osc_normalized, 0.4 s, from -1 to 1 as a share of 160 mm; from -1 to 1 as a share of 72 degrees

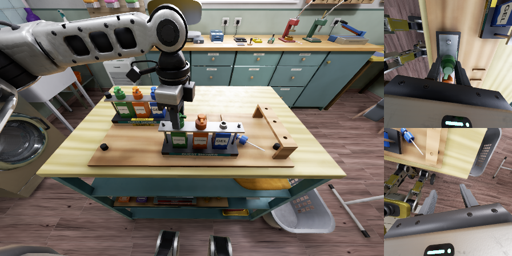R 350 -348 244, 0 0 -100, 51 -86 0, 56. L 388 68 149, 0 0 -100, 99 -14 0, 33. Base. Head 5 46. Camera 120 7 396, 69 6 -72, 8 -100 0

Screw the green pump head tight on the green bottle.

[0.000, 0.000, 0.000, 0.000, 0.000, 0.000, -0.01, 0.003, -0.001, -0.003, 0.000, 0.001, -0.612, 0.58, 0.000, 0.000, 0.000, 0.000, 0.000]
